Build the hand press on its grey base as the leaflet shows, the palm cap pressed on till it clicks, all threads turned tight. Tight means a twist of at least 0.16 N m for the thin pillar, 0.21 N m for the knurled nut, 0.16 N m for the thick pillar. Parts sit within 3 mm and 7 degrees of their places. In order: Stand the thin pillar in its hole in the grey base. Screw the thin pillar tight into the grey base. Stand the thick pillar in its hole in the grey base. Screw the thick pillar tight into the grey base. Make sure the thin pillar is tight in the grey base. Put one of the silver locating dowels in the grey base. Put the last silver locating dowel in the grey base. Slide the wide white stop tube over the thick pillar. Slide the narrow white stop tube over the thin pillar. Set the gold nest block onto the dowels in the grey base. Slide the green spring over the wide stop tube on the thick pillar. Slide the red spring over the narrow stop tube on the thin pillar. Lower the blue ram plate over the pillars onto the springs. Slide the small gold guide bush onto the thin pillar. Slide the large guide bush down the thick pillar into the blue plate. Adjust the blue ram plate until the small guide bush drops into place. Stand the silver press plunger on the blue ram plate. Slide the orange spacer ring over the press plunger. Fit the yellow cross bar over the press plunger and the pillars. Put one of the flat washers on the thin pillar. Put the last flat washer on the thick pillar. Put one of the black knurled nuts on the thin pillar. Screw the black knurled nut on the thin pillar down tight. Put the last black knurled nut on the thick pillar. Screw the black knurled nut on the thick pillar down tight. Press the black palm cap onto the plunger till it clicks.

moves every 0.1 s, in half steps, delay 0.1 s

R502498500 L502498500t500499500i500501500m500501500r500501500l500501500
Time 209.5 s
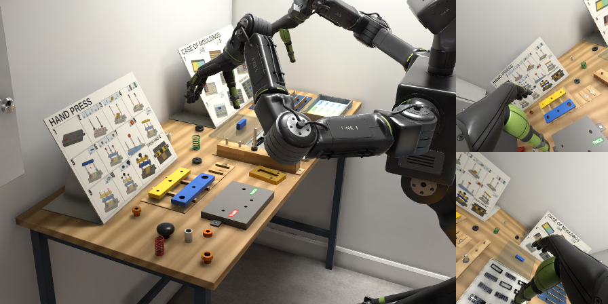C525 R537632699500600500409501542096t515488623i521606624m504606625r487607622l472604602e617617728 L493633602500600500590500457096t515512623i521394624m504394625r487393622l472396602e534624528

R508482503 L516500512500502500500t500489501i500512501m500512500r500512500l500509505
R515458506500502500500 L535506528500504500500i500513501l500508504
R540464520500506502500 L554510546500506500500t500485501i500513501m500512500r500512500
R573498536500510500500 L565514557500508500500t500487500i500512500m500512500r500512500l501510504
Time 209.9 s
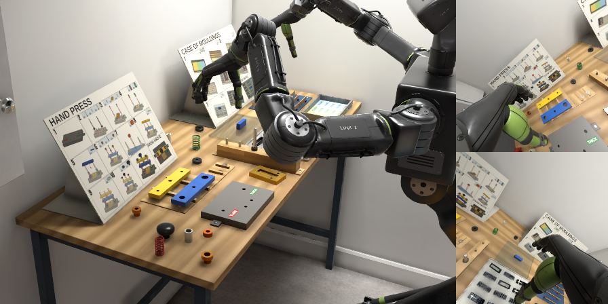C525 R540627700500600500410500544096t515488623i521606624m504606625r487607622l472604602e619615729 L499635607500600500589500454078t515500624i521408626m504406625r488405622l472405607e533624531

R594524552500514500500 L574516564498510500500t500487500i500511500m500512500r500512500l500513502
R599532555500514500500 L576516568498510500500t500488500i500510500m500512500r500512500l500513501
R598532551500514500500 L576516568500510500500t500488500i500511500m500512500r500512500l500510500
R596532549500514498500 L576518566500510500500t500490500i500512500m500512500r500512500l500510499e486496554
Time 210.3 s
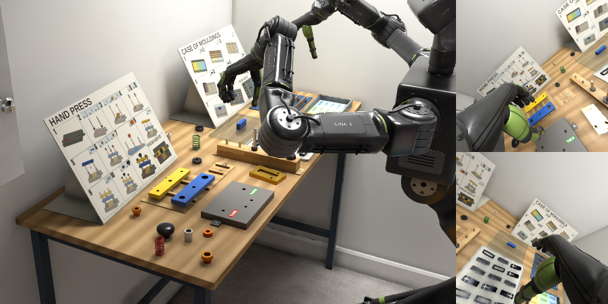C525 R560633712499600500415499553096t515488623i521606624m504606625r487607622l472604602e639620737 L515639621500600500585500448049t515485624i521421626m504421625r488420622l473421609e530625540

R596532547500514498500 L574518564500510500500t500491500i500512500m500512500r500512500l500511500e488490558
R596530547500514500500 L574518564500510500500t500491500i500506500m500505500r500505500l500504500
R596532549500514500500 L576516566502510500500t500497500i500504500m500505500r500505500l500504500e493484561
R596532549500514498500 L576516566502510500500t500497500e499470564
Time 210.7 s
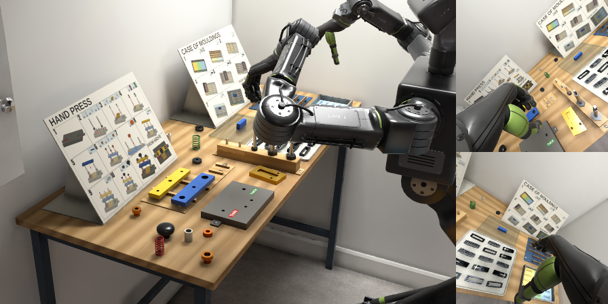C525 R581640723499600500422499562096t515488623i521606624m504606625r487607622l472604602e663626738 L531643636500600500581500442028t515475625i521432626m504431625r488431622l473429609e528622553

R596530547500514498500 L574520564500510500500t500497499i500504499
R596530547500514500500 L571526560500510500500t501488497i500507498m500504499
R585528543500512500500 L560540551500508500500t500499500i500500499m500501500
R568522532500510500500 L545562537i500498501
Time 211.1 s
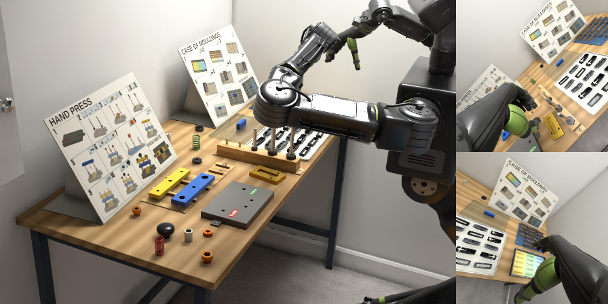C525 R601647734499600500428500569096t515488623i521606624m504606625r487607622l472604602e688629731 L546649649499600499577500436016t516468623i521438624m504435625r488433622l473431609e528620568

R542512519 L527572521502502500500i500496501
R517504506 L513570511502502500500m500499500
L504556504
R500498498 L502540500
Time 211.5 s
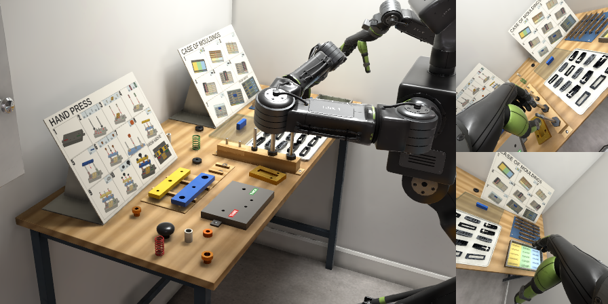C525 R606649736499600500430500571096t515488623i521606624m504606625r487607622l472604602e695630727 L551664653500600500576500435024t515472624i521434625m504434625r488433622l473431609e528629572

L500524498
R502496498500502500500 L500512498
R500496498
hold
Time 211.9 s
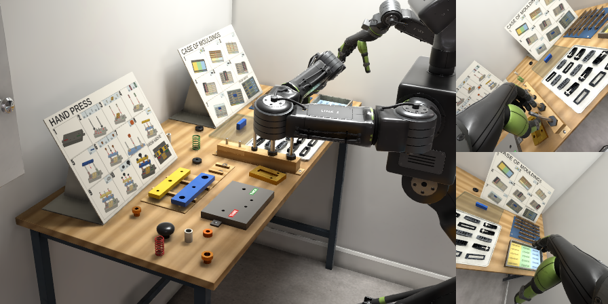C525 R606649737500600500430500572096t515488623i521606624m504606625r487607622l472604602e695630727 L551667653500600500576500435024t515473624i521434625m504434625r488433622l473431609e528631572

hold
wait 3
R502496496 L502496496
hold
R502496496
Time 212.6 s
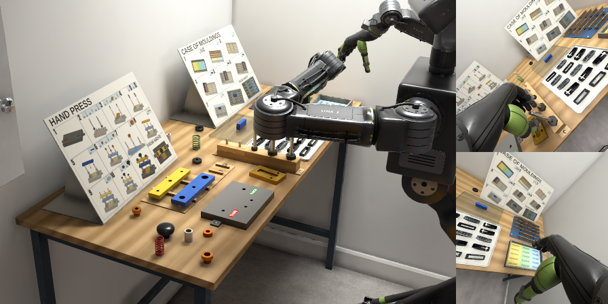C525 R606649737500600500430500572096t515488623i521606624m504606625r487607622l472604602e695630727 L551667653500600500576500435024t515473624i521434625m504434625r488433622l473431609e528631572

L500498496
hold
L502500498
L504508496
L505516493
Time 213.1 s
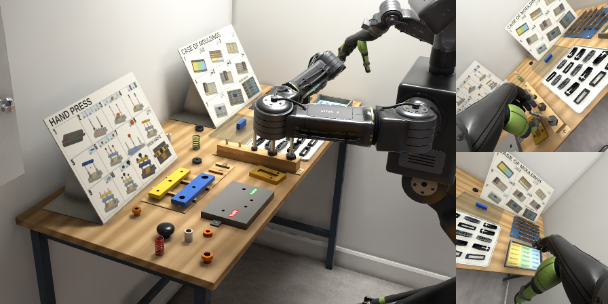C525 R606649736500600500430500572096t515488623i521606624m504606625r487607622l472604602e695630727 L551667652500600500576500435024t515473624i521434625m504434625r488433622l473431609e528631572

L503524494
L503528494500502500500e500506496
L502524496e500510496
L502516498e500508500
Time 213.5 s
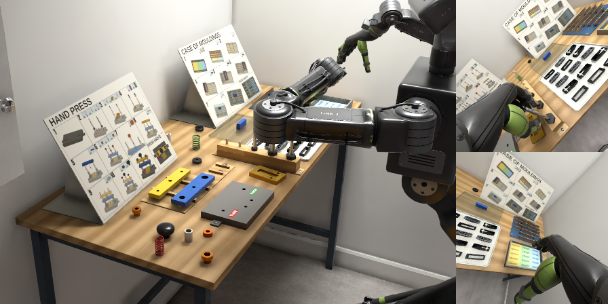C525 R606649736500600500430500572096t515488623i521606624m504606625r487607622l472604602e695630728 L551673651500600500576500435024t515473624i521434625m504434625r488433622l473431609e528633571

L502508498e500506502
hold
L500498498
hold
